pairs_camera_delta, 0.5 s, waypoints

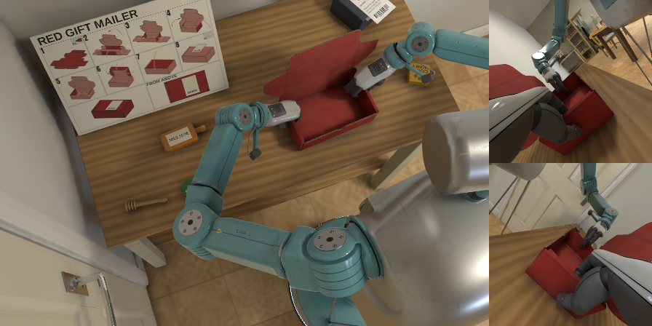R 301 -186 1445, -17 32 93, -90 34 -28, 9, tips 17 27 124, 18 49 120, 6 53 69. L 119 -106 1405, 22 16 96, -87 47 13, 0, tips 15 -36 125, 16 -56 125, 6 -46 62. Base. Camera 2139, 1 -29 -96

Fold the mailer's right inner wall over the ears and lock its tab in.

R: position x=-1 y=-1 z=+1 rotation rx=-0.7 ry=-1.0 rz=+0.5 grip=-9 thumb thumb_x=+0 thumb_y=+17 thumb_z=-4 index index_x=+0 index_y=+1 index_z=+0 middle middle_x=+0 middle_y=-4 middle_z=-1 | L: position x=+0 y=-1 z=+1 rotation rx=-0.1 ry=+0.0 rz=+0.0 grip=-1 thumb thumb_x=+3 thumb_y=-8 thumb_z=-3 index index_x=+1 index_y=+9 index_z=-3 middle middle_x=+0 middle_y=+0 middle_z=+0 | base forward=+0 left=+0 turn_left=+0.0
